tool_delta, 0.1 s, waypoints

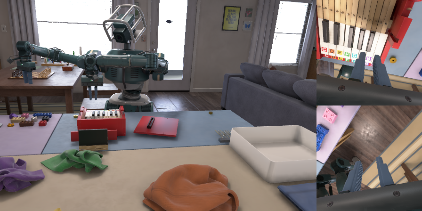R -774 332 1433, 1 100 0, -89 0 46, 28. L -340 367 1267, -2 100 9, -98 0 -20, 16. Base. Camera 507, 1 30 95, 100 -4 0

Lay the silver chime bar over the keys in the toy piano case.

R500500499500501499500 L500499500500500500500 B505538541
